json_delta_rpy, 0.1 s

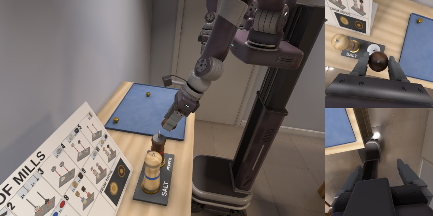R 265 -211 1064, 0 0 -100, 0 -100 0, 94. L 384 538 1033, 44 3 -90, 8 -100 0, 51. Base. Camera 347 1103 1431, 9 -85 -52, -98 -16 8

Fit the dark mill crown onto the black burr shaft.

{"left": {"position": {"x": -0.1, "y": 0.5, "z": 0.0}, "grip": 0.44}}
